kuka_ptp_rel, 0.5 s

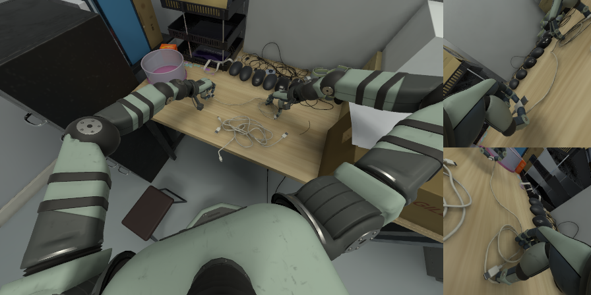R joints 152 67 5 104 24 -5 -64, 494 -408 765, 0 10 -100, 99 12 1, 67, tips 12 -1 105, 17 79 105, 4 79 105, -10 80 102. L joints 95 -1 65 53 11 -10 -75, 642 -157 797, 21 -32 -92, -48 79 -39, 5, tips 14 -26 90, 15 -50 92, 5 -38 53, -8 -37 47. Torso joints 568. Camera 116 -24 1282, 45 -16 -88, -33 -94 0

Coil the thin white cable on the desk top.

R: PTP_REL {A1 -13.29, A2 -17.00, A3 12.83, A4 6.30, A5 23.70, A6 22.47, A7 64.60}
L: PTP_REL {A1 -0.84, A2 -1.50, A3 0.49, A4 2.61, A5 -1.74, A6 5.25, A7 0.77}
L: GRIP(0.0)
